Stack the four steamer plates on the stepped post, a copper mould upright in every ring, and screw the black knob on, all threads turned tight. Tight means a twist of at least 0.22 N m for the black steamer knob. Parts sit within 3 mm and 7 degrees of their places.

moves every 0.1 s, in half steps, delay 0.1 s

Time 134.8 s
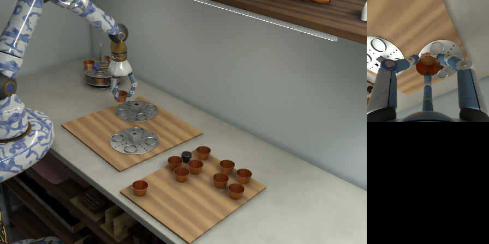C530 R443699647501600500542500591042t500472646i525514646m474514646e384590616

R452492604502480501500
R452492604503478500500e478526541
R450494607503478500500
R451494605500480500500
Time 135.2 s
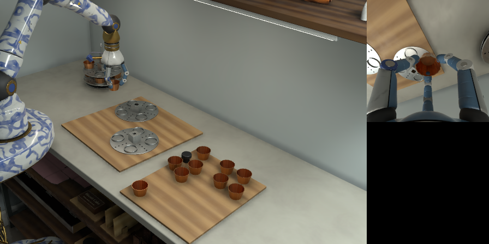C530 R432697672500600500526500597042t500472646i525514646m475515646e380595624

R453492606500480500500
R451492605503478500500
R452494604503478500500
R451494605502480501500
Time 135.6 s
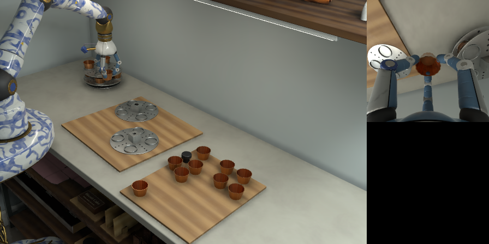C530 R423695692500600500513500599042t500472646i525514646m475515646e377603633

R452498604502480501500
R458502593503482500500
R473516562503488500500
R488528531502494501500
